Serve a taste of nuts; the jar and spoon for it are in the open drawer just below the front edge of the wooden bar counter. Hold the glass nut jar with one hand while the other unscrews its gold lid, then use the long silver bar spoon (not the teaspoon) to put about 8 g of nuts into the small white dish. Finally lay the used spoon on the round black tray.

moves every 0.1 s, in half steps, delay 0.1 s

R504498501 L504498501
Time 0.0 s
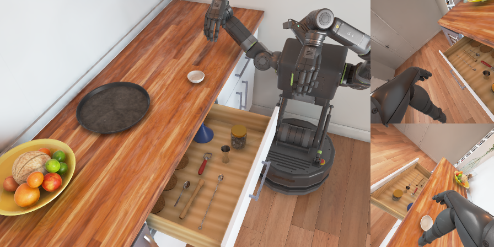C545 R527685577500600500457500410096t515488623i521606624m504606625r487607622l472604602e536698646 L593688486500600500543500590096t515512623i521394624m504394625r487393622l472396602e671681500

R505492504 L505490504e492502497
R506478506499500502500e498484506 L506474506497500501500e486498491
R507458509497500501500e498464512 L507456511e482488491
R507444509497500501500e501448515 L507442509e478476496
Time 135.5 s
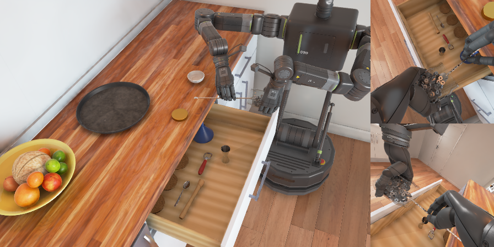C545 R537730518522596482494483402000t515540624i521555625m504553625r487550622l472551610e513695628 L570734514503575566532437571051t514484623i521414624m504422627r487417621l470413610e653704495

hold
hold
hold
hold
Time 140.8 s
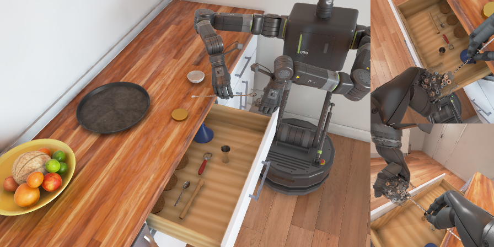C545 R533727520526596496494497400000t515540624i521555625m504553625r487550622l472551610e512693623 L570734513503575566532437571051t514484623i521414624m504422627r487417621l470413610e653704495

R469486511
R462488513501500503500
R459488516
R459490522501500503500
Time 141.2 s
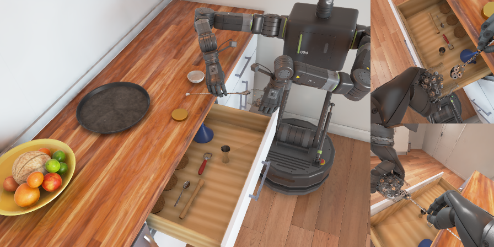C545 R526725522525597497494499400000t515540624i521555625m504553625r487550622l472551610e513692624 L570734514503575566532437571051t514484623i521414624m504422627r487417621l470413610e653704495

R457490530
R455492536499498502500
R453496541499498502500
R453500548
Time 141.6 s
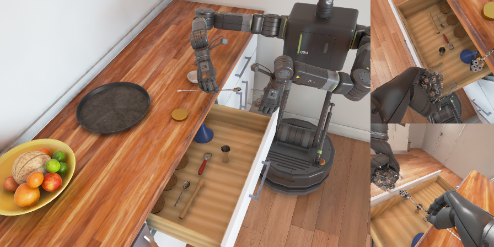C545 R517724527524597498495499400000t515540624i521555625m504553625r487550622l472551610e513693628 L570734514503575566532437571051t514484623i521414624m504422627r487417621l470413610e653704495

R454502552
R455504555500498500500
R454504557500496500500
R456504559
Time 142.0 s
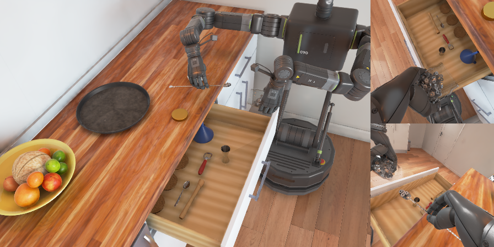C545 R507725538524597498496499400000t515540624i521555625m504553625r487550622l472551610e514697635 L570734514503575566532437571051t514484623i521414624m504422627r487417621l470413610e653704495

R456504557
R456506559502498501500
R454506559
R454504557500496500500
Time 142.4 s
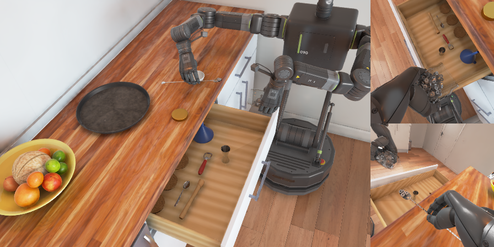C545 R498727549524597498497499400000t515540624i521555625m504553625r487550622l472551610e516699641 L570734514503575566532437571051t514484623i521414624m504422627r487417621l470413610e653704495

R454504557
R454506559
R456506559501498503500
R456504557
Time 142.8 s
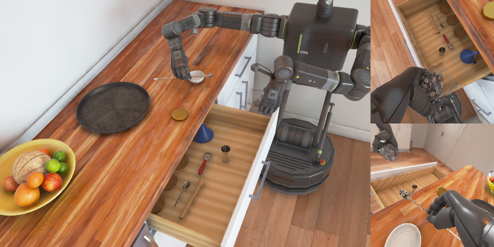C545 R488729560524597498499499400000t515540624i521555625m504553625r487550622l472551610e518701645 L570734514503575566532437571051t514484623i521414624m504422627r487417621l470413610e653704495

R454504557500498500500
R455504555500496500500
R457504555
R462504551
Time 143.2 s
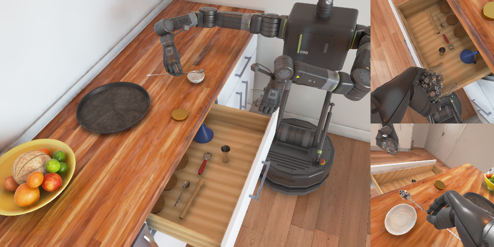C545 R478730571524597499501499400000t515540624i521555625m504553625r487550622l472551610e518702647 L570734514503575566532437571051t514484623i521414624m504422627r487417621l470413610e653704495

R467502544
R474500536500498500500
R481500527
R488500517
